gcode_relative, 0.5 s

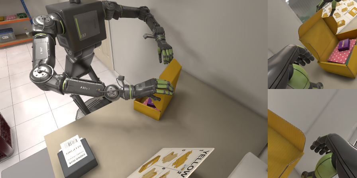R 702 -100 1028, 63 53 -57, 43 38 82, 60, tips 15 9 125, 21 84 125, 4 85 125, -13 85 122, -28 87 110. L 521 228 965, 33 -30 -90, -72 54 -44, 60, tips 15 -9 124, 21 -85 125, 4 -84 126, -13 -85 122, -28 -87 109. Base. Camera 872 -531 1460, -46 58 -67, 79 62 0

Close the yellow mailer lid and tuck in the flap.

T1 G91 G1 X0.8 Y-0.4 Z-0.6 A0.0 B0.0 C0.0 S59.9
T2 G91 G1 X93.8 Y-4.4 Z54.3 A-13.8 B-19.6 C11.3 S60.2
